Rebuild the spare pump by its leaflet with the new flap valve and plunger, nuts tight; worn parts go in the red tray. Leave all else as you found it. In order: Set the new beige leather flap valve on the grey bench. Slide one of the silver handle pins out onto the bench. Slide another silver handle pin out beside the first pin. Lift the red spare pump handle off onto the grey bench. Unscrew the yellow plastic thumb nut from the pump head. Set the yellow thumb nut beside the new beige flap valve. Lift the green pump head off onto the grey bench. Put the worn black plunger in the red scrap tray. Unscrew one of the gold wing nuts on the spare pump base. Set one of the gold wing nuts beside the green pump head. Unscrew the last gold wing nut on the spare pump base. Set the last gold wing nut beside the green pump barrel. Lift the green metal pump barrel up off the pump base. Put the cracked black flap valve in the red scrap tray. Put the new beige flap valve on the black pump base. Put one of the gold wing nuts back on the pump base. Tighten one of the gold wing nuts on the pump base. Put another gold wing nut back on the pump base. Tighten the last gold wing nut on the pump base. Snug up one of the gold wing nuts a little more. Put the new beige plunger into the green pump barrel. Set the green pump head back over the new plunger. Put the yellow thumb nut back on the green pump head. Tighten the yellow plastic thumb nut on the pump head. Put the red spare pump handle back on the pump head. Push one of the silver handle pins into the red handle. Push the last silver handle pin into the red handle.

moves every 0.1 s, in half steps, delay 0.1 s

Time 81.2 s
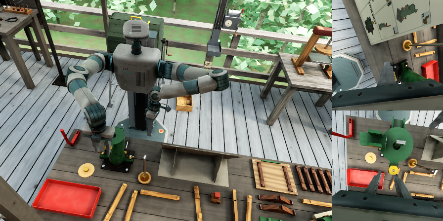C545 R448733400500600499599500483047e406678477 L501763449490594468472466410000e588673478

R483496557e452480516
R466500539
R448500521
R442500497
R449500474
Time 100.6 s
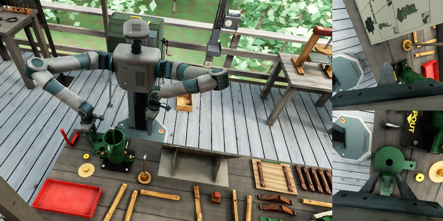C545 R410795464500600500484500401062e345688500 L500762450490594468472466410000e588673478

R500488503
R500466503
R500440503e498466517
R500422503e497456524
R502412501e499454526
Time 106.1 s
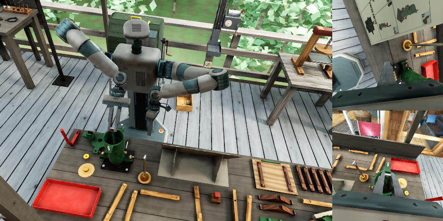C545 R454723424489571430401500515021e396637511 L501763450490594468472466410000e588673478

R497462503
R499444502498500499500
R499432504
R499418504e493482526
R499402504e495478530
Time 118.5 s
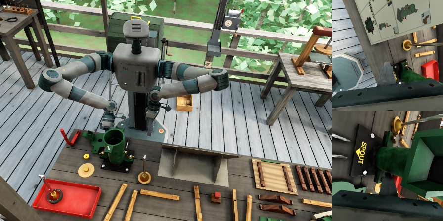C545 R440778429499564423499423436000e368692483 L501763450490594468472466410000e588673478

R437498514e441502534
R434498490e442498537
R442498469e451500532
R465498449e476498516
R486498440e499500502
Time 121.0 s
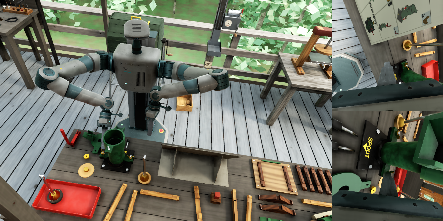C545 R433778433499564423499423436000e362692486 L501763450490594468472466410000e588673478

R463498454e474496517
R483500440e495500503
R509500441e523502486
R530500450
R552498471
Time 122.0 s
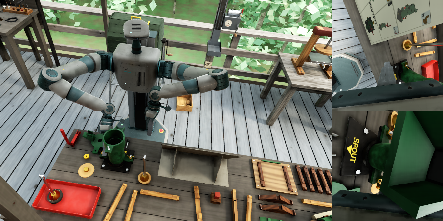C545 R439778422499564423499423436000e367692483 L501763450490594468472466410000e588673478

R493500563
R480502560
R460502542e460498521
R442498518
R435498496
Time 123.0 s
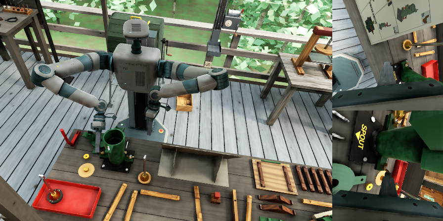C545 R427778426499564423499423436000e356691490 L500762450490594467472466410000e588673478

R549498465
R561498487
R560496510e553502469
R553498527e545500476
R533498544e527498487
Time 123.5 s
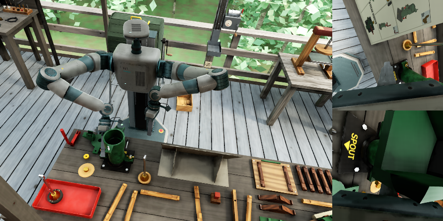C545 R437778420499564424499424436000e365691485 L500763450490594468472466410000e588673478

R515498558e510498495
R496500563e492500503
R483502562e482504508
R462504547e462504520
R443500522e448502529
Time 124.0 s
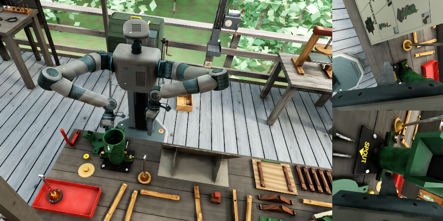C545 R439777431499564423499423436000e368690483 L501762450490594468472466410000e588673478

R435498499e439500537
R435498480e446500535
R453498459
R476500442
R504498437
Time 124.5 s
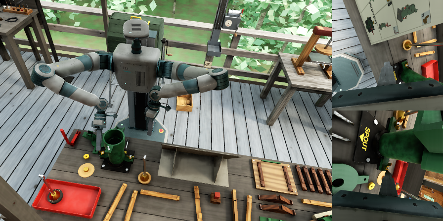C545 R427777429499564423499423436000e356690490 L500762450490594468472466410000e588673478

R520498446
R522496469
hold
R504498498
hold
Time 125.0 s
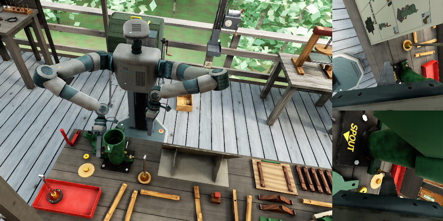C545 R430777420499564424499424436000e359691488 L501763450490594468472466410000e588673478

hold
R499498502
hold
R499488502e503488503
R500468503e501474508
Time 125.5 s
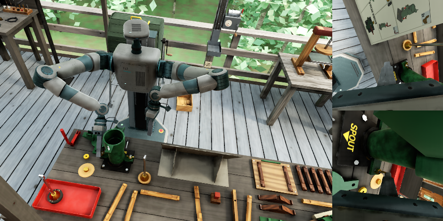C545 R430778420499564423499423436000e359691488 L501763450490594468472466410000e588673478

R500460506501506493534e498476511
R502468507500516482500e491494508
R502484510502528467500e486516504
R505498515504536456500
R507500517505546446500
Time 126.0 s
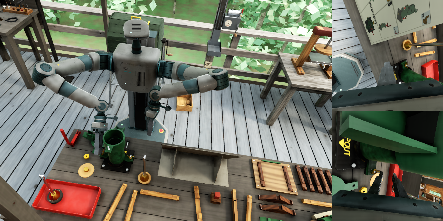C545 R430772421499565424483425436034e358688490 L501762450490594468472466410000e588673478

R507500519504554437500
R509500521503560429500e473562500
R509502521503562426500e472564502
R509500521505560427500e479562503
R509500521505558430500e478564504
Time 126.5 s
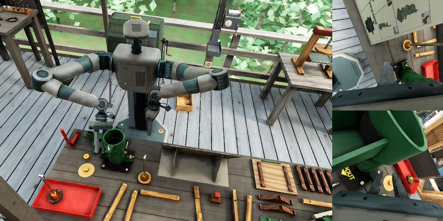C545 R432772424501568427426451453034e353700490 L501762450490594468472466410000e588673478

R508500518504552437500e483560504
R508500515502546446500e487554502
R505500512501536456500e492544503
R505500510502528467500e493532502
R503498508501520477500e493522502
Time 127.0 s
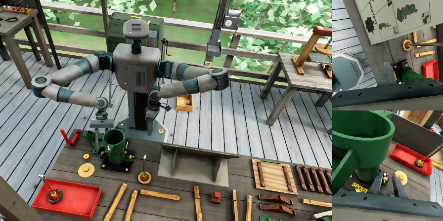C545 R434773428504569428402490484034e349711491 L501762450490594468472466410000e588673478

R503498505500514484500e497516500
R502498504499508489500
R500498503500504494500
hold
hold
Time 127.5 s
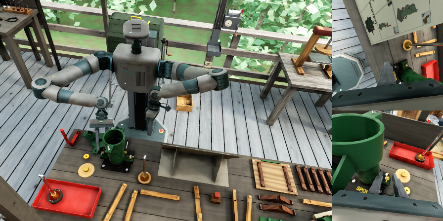C545 R434773428505569428400500493034e348715491 L500763450490594468472466410000e588673478

hold
R500516494
R498532487
R498542487
R498534490
R500520497
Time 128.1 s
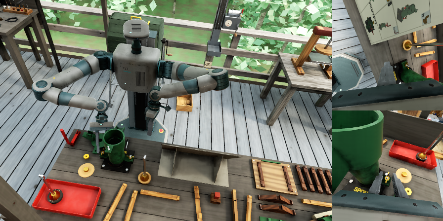C545 R434778426505569428400500493034e348718491 L500763450490594468472466410000e588673478

hold
hold
R500498503500500500466
hold
hold
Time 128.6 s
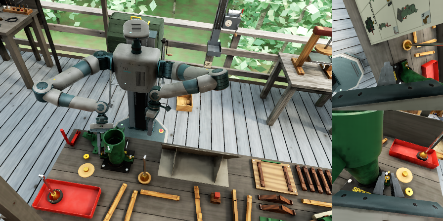C545 R434780426505569428400500493017e348720491 L501762450490594468472466410000e588673478

R499498502
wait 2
R500496503
R500490503
R500486503e504486498
R499484502
R499486502
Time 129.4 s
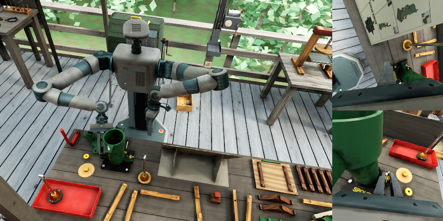C545 R434779426505569428400500493017e348720491 L500763450490594468472466410000e588673478

hold
hold
hold
R502486513
R505478525
R510484546
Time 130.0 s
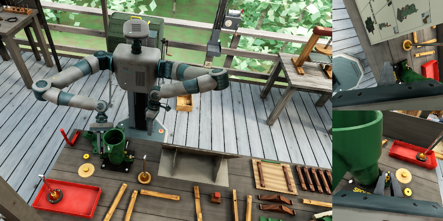C545 R434777426505569428400500493017e348718491 L501763450490594468472466410000e588673478

R513502561
R522530564e517526486
R525550559e527536481
R531564553
R530566547
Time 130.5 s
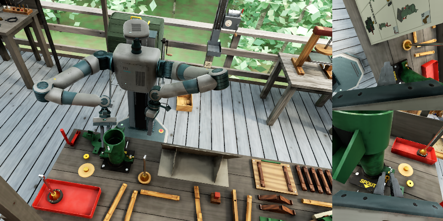C545 R437779437505569428400500493016e350720489 L500762450490594468472466410000e588673478

R522562535
R514554523
R506544511e507534498
R503532505e506522500
R500518503
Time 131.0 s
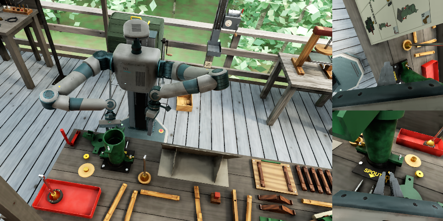C545 R442793444505569428400500493016e355732486 L501762450490594468472466410000e588673478

hold
hold
hold
R499498502500500500518 L487500494493498502500
L472502484486498504500
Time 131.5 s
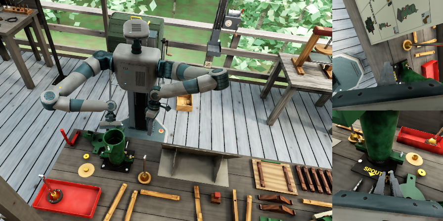C545 R442795444505569428400500493016e356733486 L501763450490594467472466410000e588673478

L452506469475500507500
L436508458468500509500
L421510447460500513500
R500496503 L411510441453500515500e412532440
R501482514 L414516444453500515500
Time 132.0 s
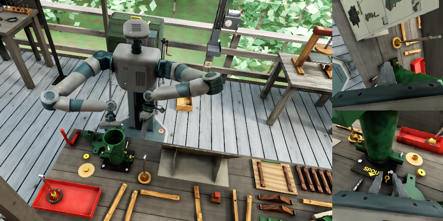C545 R442795444505569428400500493034e355733486 L489765441485584448476446419000e579675471

R502462523 L427520450457500513500
R495438524e494458500 L449520461467500511500
R481422518502500501500e479436509 L467520471475500510500
R461410506504498501500e451422529 L481520479483500507500
R440404493504498501521e431416552 L491520486
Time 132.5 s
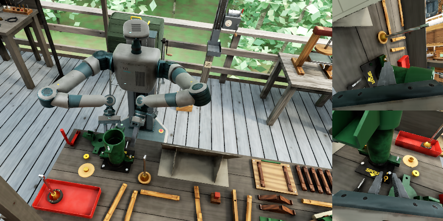C545 R440785448505570428400500493034e354727486 L476769431479566428481425436000e564685460

R425400485506498500500e414418571 L497512492
R418402485506496500500e414422584
R418404485507496501500e418428588 L500500500
R422408486e429438584
R434420488504498501500
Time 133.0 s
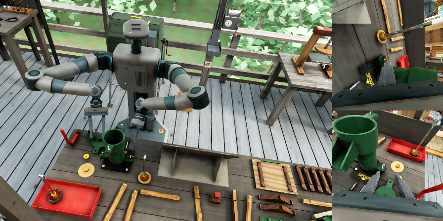C545 R424764444507573432401500490055e338709501 L475772430478564427482423438000e562689458

R448436492
R464454493503500500500
R477468496
R489480498
R494490500
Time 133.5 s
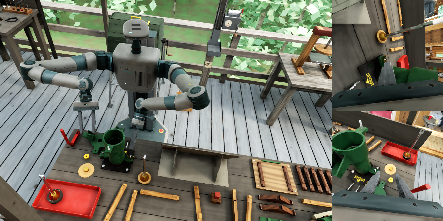C545 R414752442507574434401500489055e329701513 L475772430478564427482423438000e562689458

hold
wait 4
R503498503 L503498503
R504498501 L504498501
hold
hold
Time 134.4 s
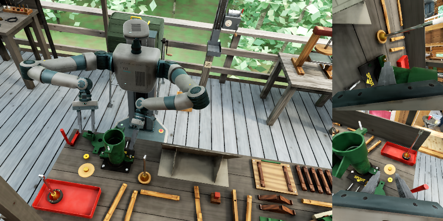C545 R414752442507574433401500490055e329701513 L475772430478564427482423438000e562689459

hold
hold
L498508493
L497518485
L499528480
L500532484
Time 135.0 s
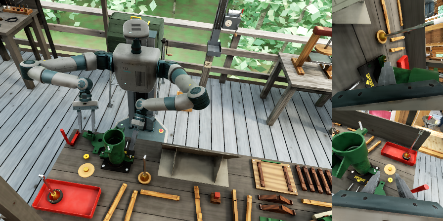C545 R414752442507574433401500490055e329701513 L475773428478564427482423438000e562691458

L501528493
R502498504 L497522500e492516493
L485512505e478508492
L472504508e464502490
L467500501
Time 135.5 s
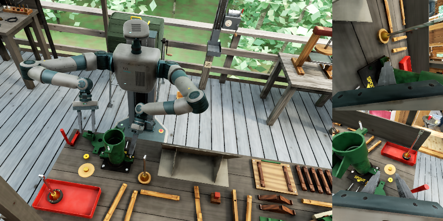C545 R414752442507574433401500490055e329701513 L474779426478564427482423438000e561695457

L468498491
L477498478
L485498471
L489498467
L490498460
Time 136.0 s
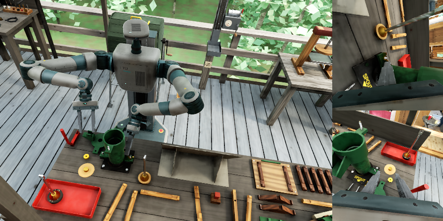C545 R414752442507574433401500489055e329701513 L468779424478564427482424438000e555695455

L500500455
R500500500 L517500453e526498507
L541498462e545498512
L558498473e559498517
L565498495e564500518
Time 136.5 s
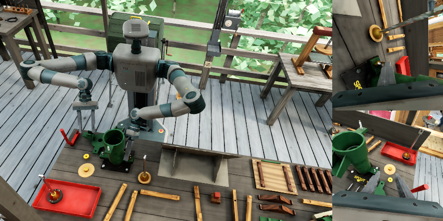C545 R414752442507574433401500490055e329701513 L469779415478564427481423438000e559695456

L561500518
L547500543
L528500559
L503502564
L479504561e459500486
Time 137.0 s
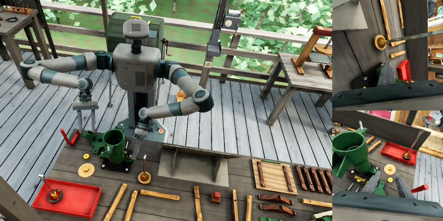C545 R414752442507574433401500490055e329701513 L480778418478564426482423439000e570695459

L454502547
L440498530
L438496507500502500500
L449496482
L465498461e473498495
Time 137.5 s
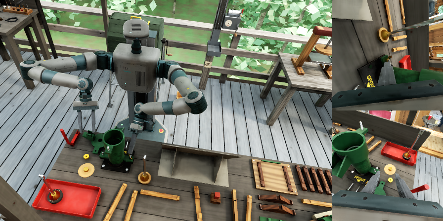C545 R414752442507574433401500490055e329701513 L472779427478564426482423438000e559696456

L478498446
L493498444
L510500445
L538500459
L556496475e559500517
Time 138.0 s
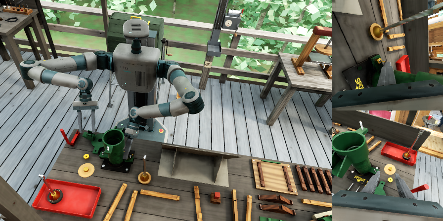C545 R414752442507574433401500490055e329701513 L467779417478564427481424438000e556695455

L565496495e562498520
L562498514
L548498539
L532500557
L507502565
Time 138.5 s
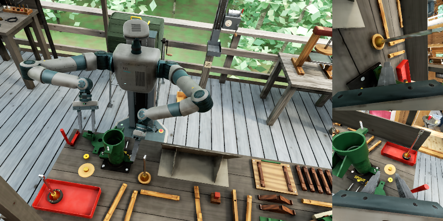C545 R414752442507574433401500490055e329701513 L479778416477564426482423439000e569695459

L487504563e468500488
L483504544e465498488
L487498524
hold
hold
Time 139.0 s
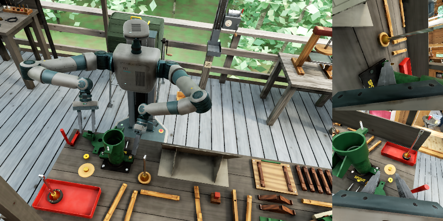C545 R414752442507574433401500490055e329701513 L478779426478564426482423439000e566695458

hold
L474498509
L451498513
L441498504
L448498484
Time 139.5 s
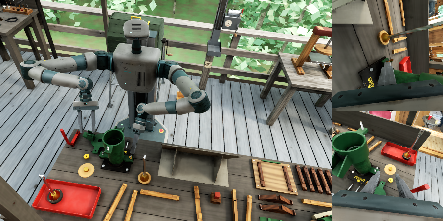C545 R414752442507574433401500490055e329701513 L475778427478564427481423439000e562696457

L463498463e468496494
L476498448
L493498444
L509498444
L534500455
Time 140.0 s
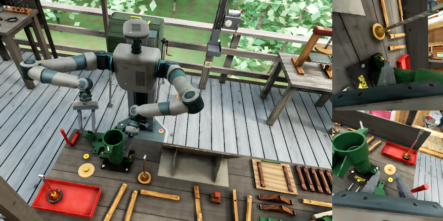C545 R414752442507574433401500490055e329701513 L467778420478564427481423438000e555695455

L553498472
L565496493e562498520
L565498511
L551498536
L534500556
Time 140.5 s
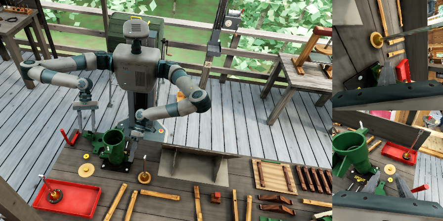C545 R414752442507574433401500490055e329701513 L477778414477564427482423439000e567695458

L510502564
L486504565e471502488
L463504552e443500480
L443498535e425496477
L437498512
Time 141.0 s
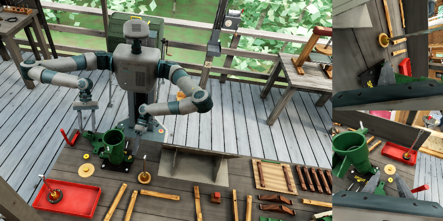C545 R414752442507574433401500490055e329701513 L478778425478564426482423439000e567696458

L443496490
L458498466
L474498451
L490498444
L506498444e517500504
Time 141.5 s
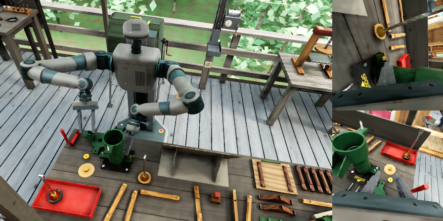C545 R414752442507574433401500490055e329701513 L468778422478564427481423438000e556695455

L528500453e536498510
L547498470
L562496490
L566496507
L555498532
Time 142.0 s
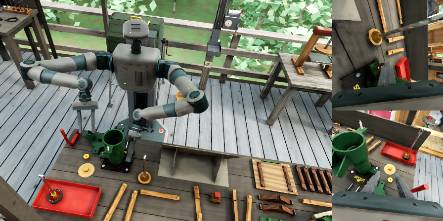C545 R414752442507574433401500490055e329701513 L473778414478564427481423438000e564695457

L538500551e529500509
L513500564
L492502567
L467504556
L446502538e429500478
